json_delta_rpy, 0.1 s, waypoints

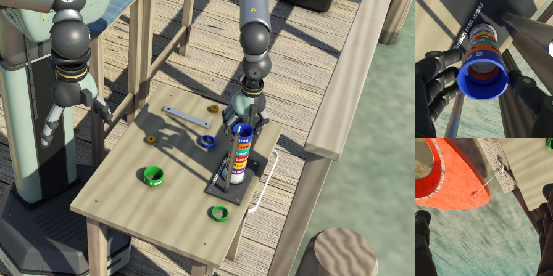R 497 -244 432, 0 0 -100, 0 100 0, 126, tips 0 -75 145, 23 74 147, 0 74 147, -23 74 147. L 584 247 203, 1 1 -100, 58 82 1, 57, tips 0 38 145, 23 -34 146, 0 -38 147, -23 -33 146. Base. Camera 1297 -751 1334, -46 55 -70, 69 72 11

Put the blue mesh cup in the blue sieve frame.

{"right": {"position": {"x": -0.1, "y": -0.2, "z": 0.1}, "rotation": {"roll": 0.0, "pitch": -0.1, "yaw": 0.0}}, "left": {"position": {"x": -0.1, "y": -0.3, "z": 1.1}, "rotation": {"roll": -0.1, "pitch": -0.2, "yaw": 0.0}, "grip": 0.55, "thumb": {"thumb_x": 0.0, "thumb_y": 6.6, "thumb_z": -0.5}, "index": {"index_x": 0.0, "index_y": -8.6, "index_z": 0.0}, "middle": {"middle_x": 0.0, "middle_y": -6.6, "middle_z": -0.5}, "ring": {"ring_x": 0.0, "ring_y": -9.1, "ring_z": 0.0}}, "base": {"forward": -0.1, "left": -0.1, "turn_left": 0.0}}
